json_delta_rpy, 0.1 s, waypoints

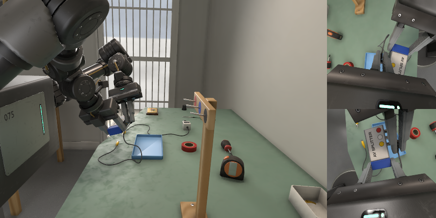R 348 125 121, 37 51 -78, 93 -19 31, 50. L 396 151 149, 22 -53 -82, -94 12 -33, 8. Base. Camera 489 -566 393, 3 96 -27, 100 -3 3

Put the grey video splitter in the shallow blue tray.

{"right": {"position": {"x": 10.4, "y": -2.3, "z": 3.0}, "rotation": {"roll": 0.8, "pitch": -0.7, "yaw": -3.8}, "grip": 0.36}, "left": {"position": {"x": -6.9, "y": 1.0, "z": -3.2}, "rotation": {"roll": 0.8, "pitch": 1.5, "yaw": -1.4}, "grip": 0.00}, "base": {"forward": -0.9, "left": 0.0, "turn_left": 0.0}}
